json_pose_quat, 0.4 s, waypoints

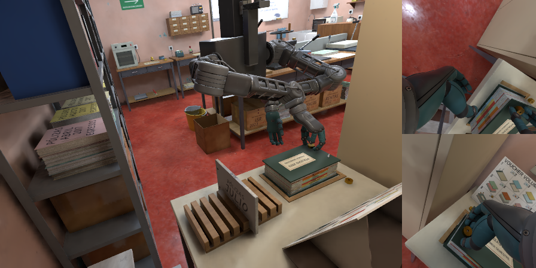R 486 -55 85, 0 -1 -100, 100 -1 0, 33, tips 16 22 125, 24 71 126, 6 70 125, -10 42 60. L 342 -54 59, 80 -55 -25, 20 -14 97, 41, tips 15 -19 124, 21 -74 125, 4 -75 125, -13 -75 121. Base. Camera 918 -785 569, -78 43 -45, 54 83 -12
{"right": {"position": [0.486, -0.055, 0.085], "rotation": [0.001, 0.712, 0.703, -0.004], "gripper": 0.033, "thumb": [0.016, 0.022, 0.125], "index": [0.024, 0.071, 0.126], "middle": [0.006, 0.070, 0.125], "ring": [-0.010, 0.042, 0.060]}, "left": {"position": [0.342, -0.054, 0.059], "rotation": [0.545, 0.699, 0.365, 0.284], "gripper": 0.041, "thumb": [0.015, -0.019, 0.124], "index": [0.021, -0.074, 0.125], "middle": [0.004, -0.075, 0.125], "ring": [-0.013, -0.075, 0.121]}, "base": [0.000, 0.000, 0.000]}

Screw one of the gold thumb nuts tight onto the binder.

{"right": {"position": [0.486, -0.055, 0.086], "rotation": [0.000, 0.396, 0.918, -0.003], "gripper": 0.032, "thumb": [0.015, 0.023, 0.124], "index": [0.024, 0.071, 0.125], "ring": [-0.010, 0.041, 0.066]}, "left": {"position": [0.342, -0.053, 0.060], "rotation": [0.544, 0.698, 0.368, 0.287], "thumb": [0.015, -0.018, 0.124], "index": [0.021, -0.075, 0.125], "middle": [0.004, -0.076, 0.125], "ring": [-0.012, -0.075, 0.121]}, "base": [0.000, 0.000, 0.001]}
